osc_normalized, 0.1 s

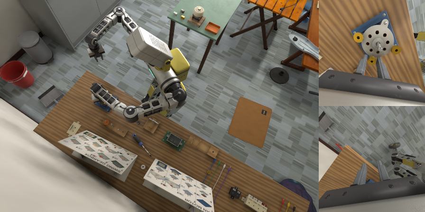R 358 -386 162, 0 0 -100, -100 7 0, 30. L 466 -73 98, 0 0 -100, -98 20 0, 28. Base. Camera 407 579 1394, -20 -31 -93, -88 48 3

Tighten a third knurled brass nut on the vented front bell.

[0.000, 0.000, 0.000, 0.000, 0.000, 0.000, 0.45, 0.002, 0.001, 0.006, 0.000, -0.001, 0.061, 1.00, 0.000, 0.000, 0.000]
